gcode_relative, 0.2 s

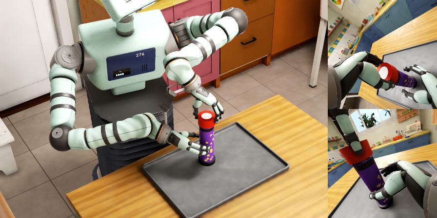R 566 120 96, -8 90 -42, 100 9 0, 60, tips 13 3 105, 18 75 105, 3 75 106. L 566 138 194, -3 1 -100, -58 -81 1, 49, tips 13 -7 105, 18 -68 105, 3 -69 105. Base. Camera 1823 -345 1270, -77 21 -61, 30 95 -6

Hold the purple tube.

T1 G91 G1 X-1.5 Y8.3 Z-4.0 A0.0 B0.0 C0.0 S60.5
T2 G91 G1 X0.1 Y-0.5 Z-5.2 A0.0 B0.0 C0.0 S34.9
